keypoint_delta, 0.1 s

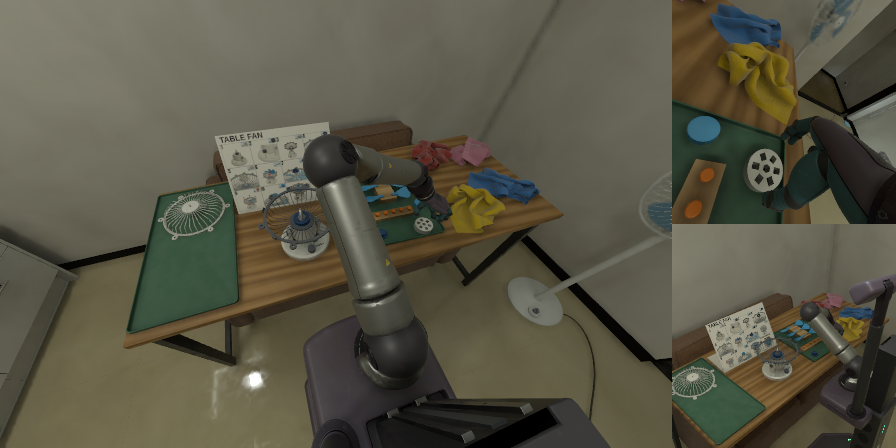R 343 636 530, 0 100 0, 100 0 -6, 78, tips 15 0 124, 24 93 125, 7 94 125, -10 40 66, -22 40 59. Base. Camera 706, 0 79 61, 100 0 0

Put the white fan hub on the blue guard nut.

R497526500495499502504499502t500500500m500500500r500500500l500500500 B500500500
